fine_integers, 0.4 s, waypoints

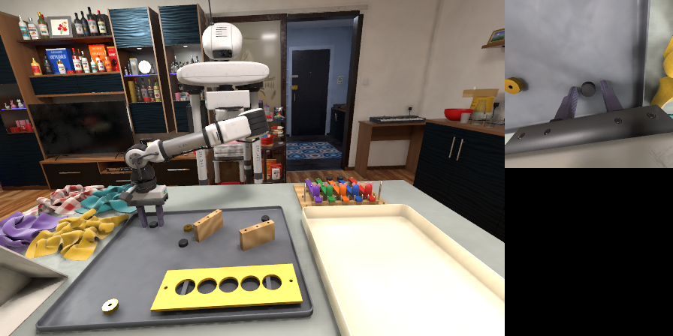R 624 -327 17, 1 0 -100, -20 -98 0, 42. Base. Camera 1324 -146 411, -92 21 -33, 23 97 -4
62376,-32661,1652,-31228,3130,-130,4217,0,0,0

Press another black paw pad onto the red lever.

62382,-32650,1667,-31277,3135,-124,217,-3,2,0
